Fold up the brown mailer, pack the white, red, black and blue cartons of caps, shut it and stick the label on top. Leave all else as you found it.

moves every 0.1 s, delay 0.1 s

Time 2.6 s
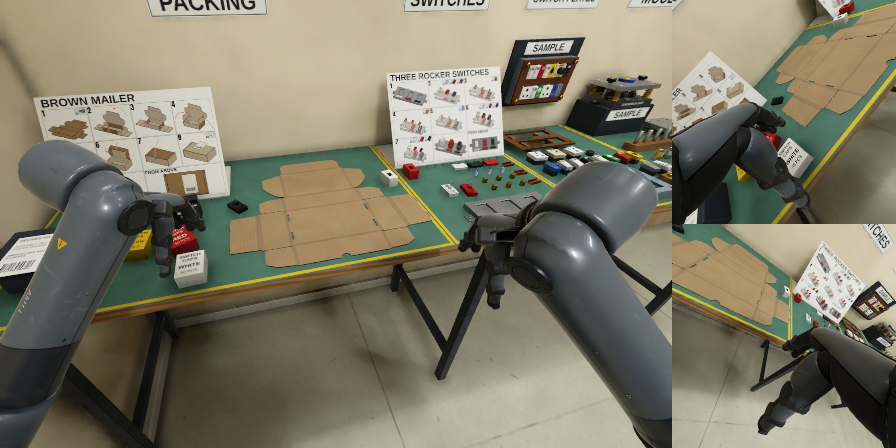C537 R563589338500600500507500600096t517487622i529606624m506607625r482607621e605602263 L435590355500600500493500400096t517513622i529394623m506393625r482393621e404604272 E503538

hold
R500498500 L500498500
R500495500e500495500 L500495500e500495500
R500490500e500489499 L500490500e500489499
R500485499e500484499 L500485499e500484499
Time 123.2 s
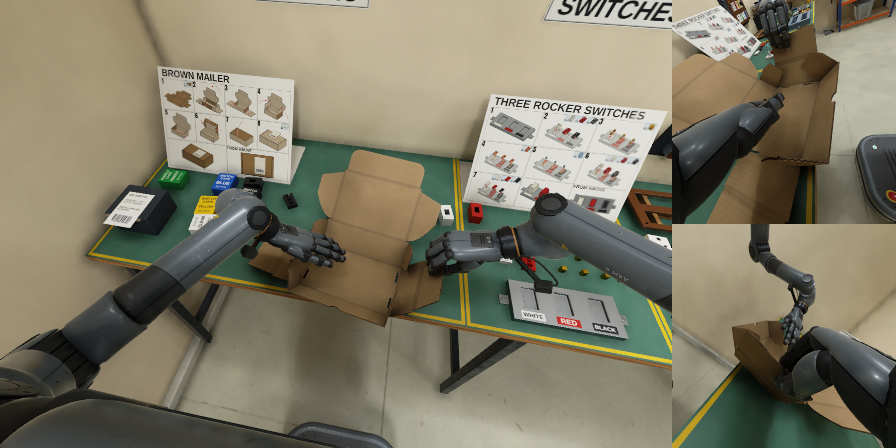C552 R559646335462592506409462514000t518539623i524555622m506551620r487545615e622574256 L484659341500596474405491469028t558397574i533357597m506347602r478356597e410606275 E510552

L500513497499498507500
L500517498
L500517498500499500500
L499514496
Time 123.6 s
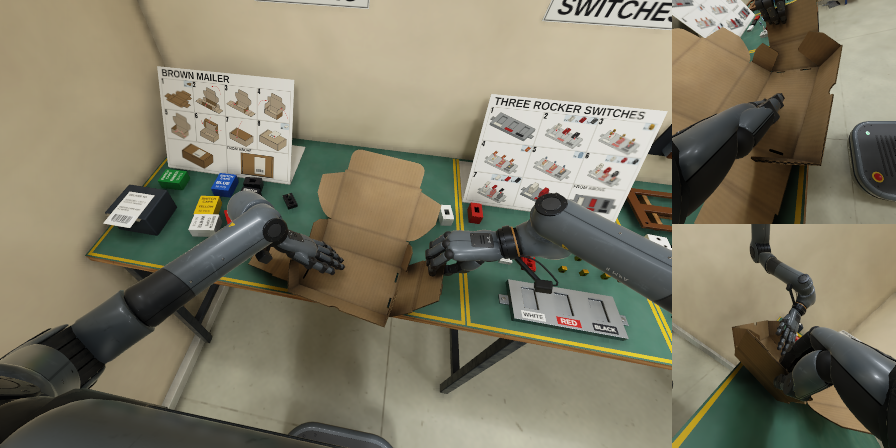C552 R559646335462592506409462514000t518539623i524555622m506551620r487545615e622574256 L484664339490595472408480465028t558397574i533357597m506347602r478356597e412607277 E510552

R500500501 L499509493500498500500
L500505490500496500500
R501500502 L501503487500495501500r500501501
R501500503 L501502486499494501500
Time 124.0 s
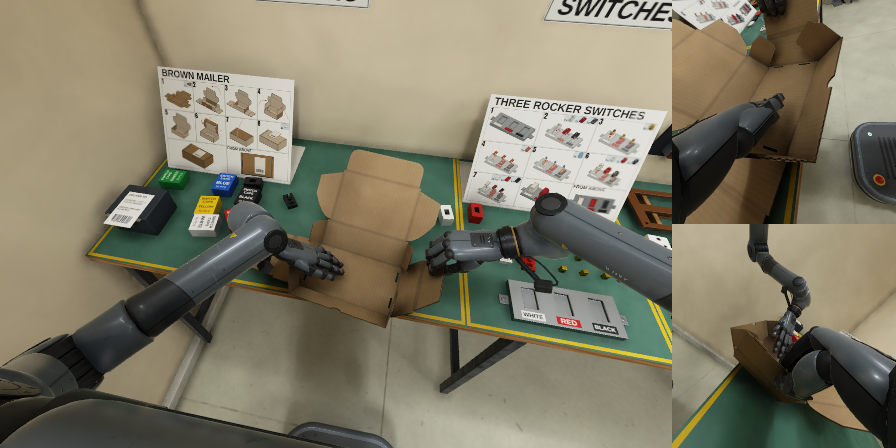C551 R559646335462592506409462514000t518539623i524555622m506551620r487546615e622574256 L484668337492596472410481462029t558397574i533357597m506345600r478356596e411608273 E510552

R500500503 L501502485499494501500m500503503r500501502
R499501503t505526488i499491496m500494497r500500499 L501502485499494501500m500503504
R500501503i499490496m500491494r500500498 L501502485499494501500m500504504r500501502
R500501503t504526488i499490495m500490493 L501503485499495501500m500504505
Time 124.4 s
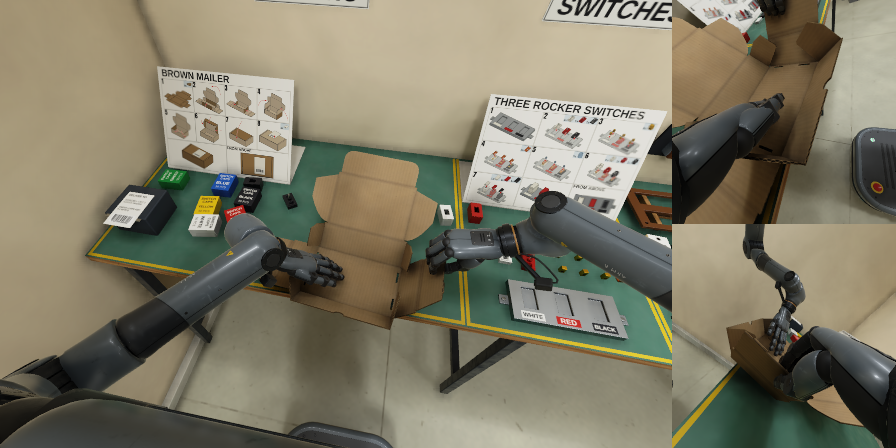C551 R559645336462592506409462514000t518539623i524554622m506552620r487547615e622574257 L485668331494596472414481453029t558397574i533357597m506345599r478355596e409609267 E510552

R500501503t503526488i499489495m500490493r500496496 L501503487499495501500
R500501503t502526488r501493496 L500503489499496501500
R501500502t502526488i499489495r501492496 L499505492m500504504
L498506495
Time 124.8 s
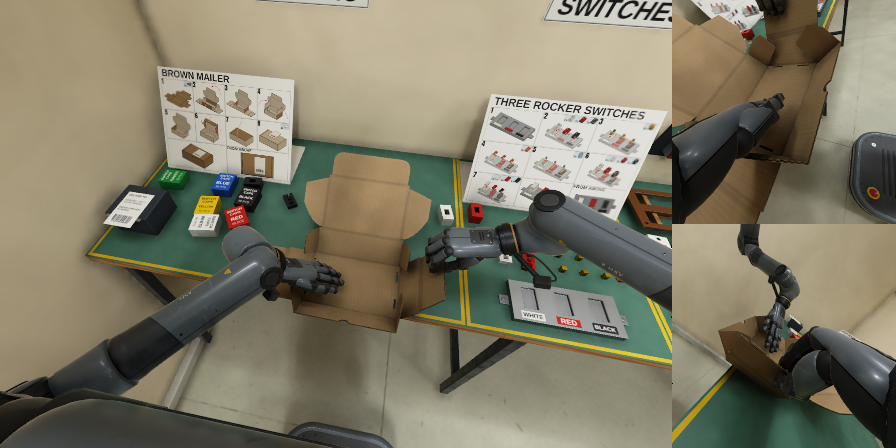C551 R559646338462592506409462514000t518539623i524553622m506552620r487550615e621575257 L485668326497596472418481446029t558397574i533357597m506346600r478355596e408610260 E510552

R500500501 L498507496498500501500m500505505r500502502
Lr500502503
Lr500503504
Rt505526488i499490496m500491495r501494498
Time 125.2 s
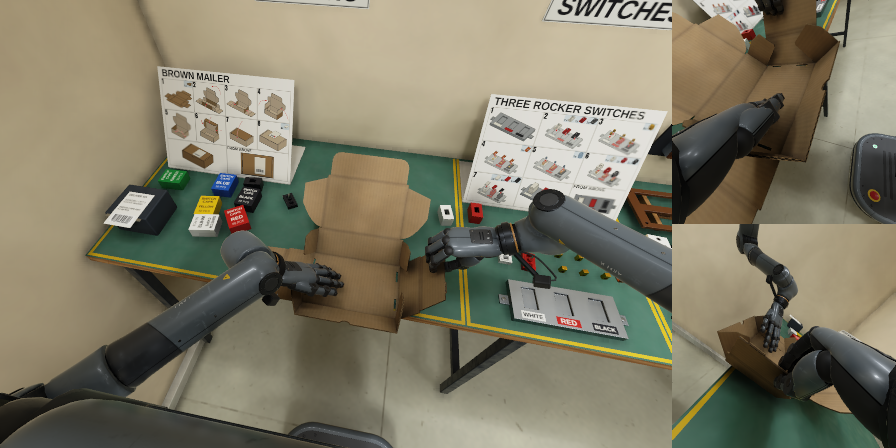C551 R559646338462592506409462514000t518539623i524553622m506552620r487550615e621575258 L485669325498596472418482445029t558397574i533357597m506345599r478354595e408610259 E510552

Ri499490495r501493499 Lr501504505
Rt504524490i499493497 Lm500506507
Rt502510497i501507503m500500499r500497500
Rt499482503i503531506m500518505r499509505 Lm500506507r501505505
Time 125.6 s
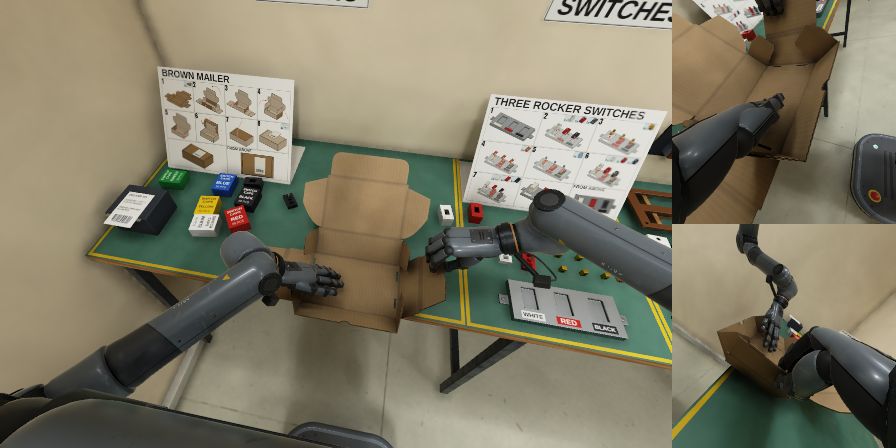C551 R559646338462592506409462513000t518538623i524553622m506552620r487549616e621575258 L485669325498596473418483445029t558397574i533357597m506346599r478354596e408610259 E510552

Rt499462502i504544504m500541507r497533508 Lm500507508r501506506
Rt499455499i504541498m500543505r496545506 Lr501504504
Rt499464495i502525495m500531500r497538501 Lr500503503
Rm500519498r498521498
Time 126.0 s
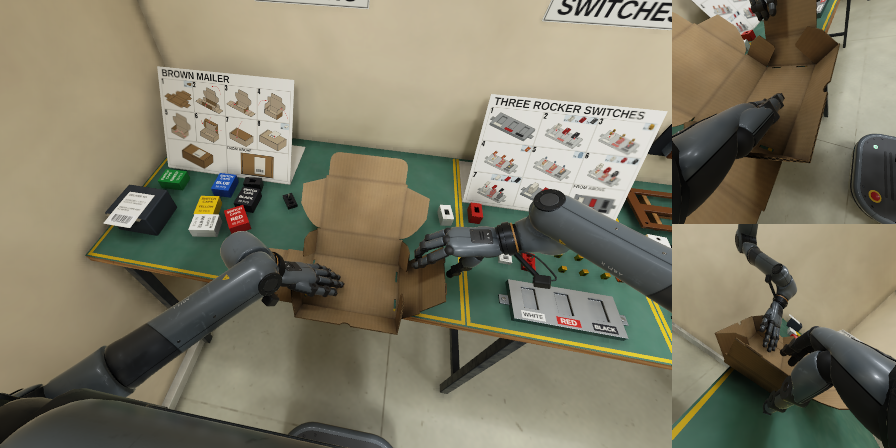C551 R560646338462592506409462514079t517500625i528598626m506593627r484587625e621575257 L485669325498596473418483446028t558397574i533357597m506347602r478356597e408610259 E510552

Rm500511498r499514497
Rr499509497
hold
Rr500502499 Lm500505505
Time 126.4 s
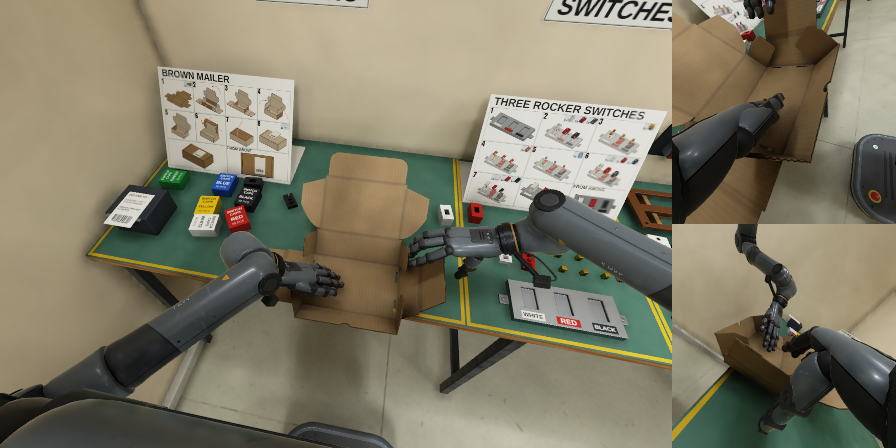C551 R559646338462592506409462514096t516487622i529604624m506607625r482606621e621575258 L485669325498596473418483446028t558397574i533357597m506348602r478356597e408610259 E510552

hold
Lm500504505r500502502
hold
hold
Lm500503504
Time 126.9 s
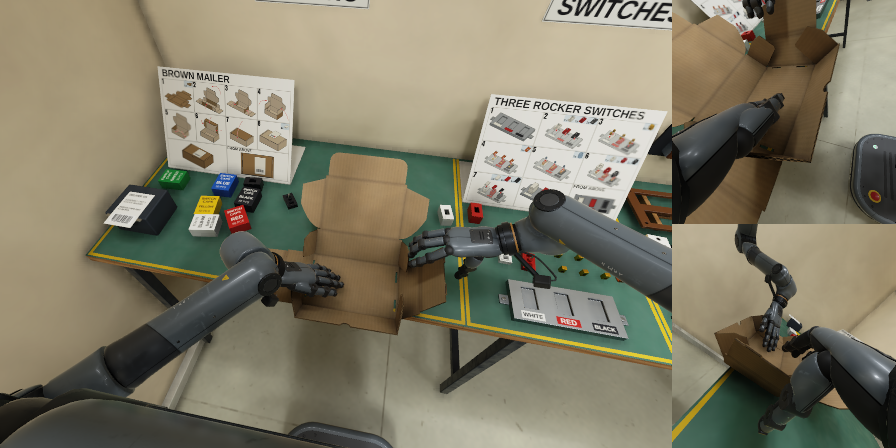C551 R560646338462592506409462514096t516487622i529604624m506607625r482607621e621575258 L485669325498596473418483446028t558397574i533357597m506347602r478356597e408610259 E510552

R500500501
Lm500504505r500502503
Lm500504504
Lm500504504
Lr500502502
Lm500503502r500501501
Lm500502502
Lm500502501
Lm500502501
Lm500502500
Lm500501499r500501500
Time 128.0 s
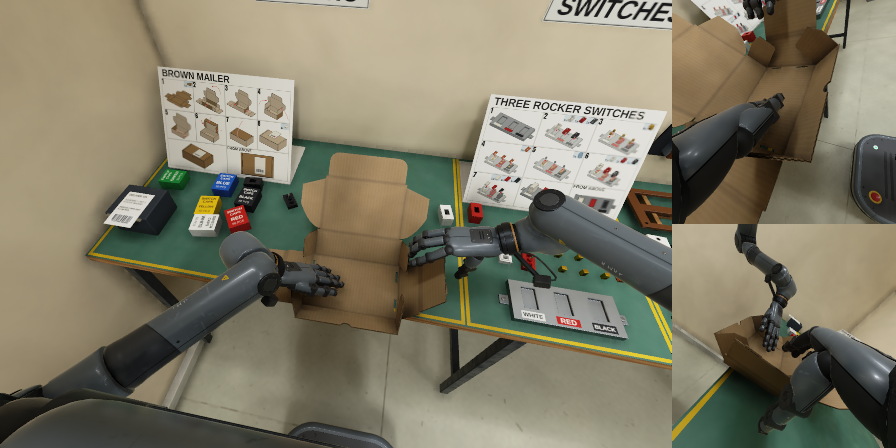C551 R559646338462592506409462514096t516487621i529605624m506607625r482607621e621575258 L485669325499596473418483446028t558397574i533357597m506348603r478356598e408610259 E510552

Lm500501499
Lm500503501r500501501
Lm500500499
Lm500499498r500501502
